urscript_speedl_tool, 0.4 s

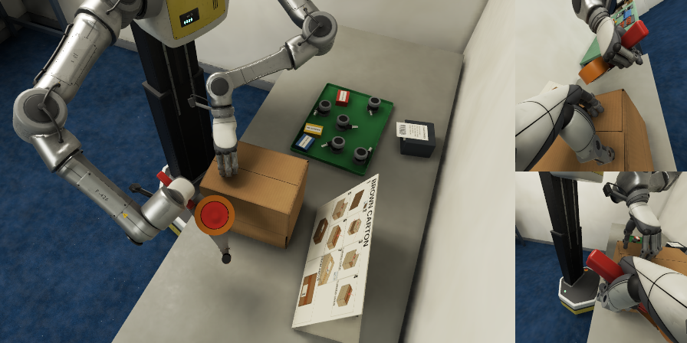R -262 970 626, -41 89 20, 53 6 85, 0, tips 23 67 117, 22 43 72, 7 41 72, -10 38 68. L -113 963 755, 0 100 -1, -15 1 99, 69, tips 12 -8 134, 24 -94 135, 6 -93 135, -11 -94 131. Base. Camera 1992, -1 80 60, 100 1 0

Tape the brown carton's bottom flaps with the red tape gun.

speedl(in_tool([-0.031, 0.089, -0.237, -0.54, 0.53, 0.14]), a=5) # right
rq_move(255) # right
set_thumb([0.000, 0.000, 0.000]) # right
set_index([0.000, 0.000, 0.000]) # right
set_middle([0.000, 0.000, 0.000]) # right
set_ring([0.000, 0.000, 0.000]) # right
speedl(in_tool([0.000, 0.000, 0.000, 0.00, 0.00, 0.00]), a=5) # left
rq_move(91) # left
set_thumb([0.000, 0.000, 0.000]) # left
set_index([0.000, 0.000, 0.000]) # left
set_middle([0.000, 0.000, 0.000]) # left
set_ring([0.000, 0.000, 0.000]) # left
set_base([0.000, 0.000, 0.000])
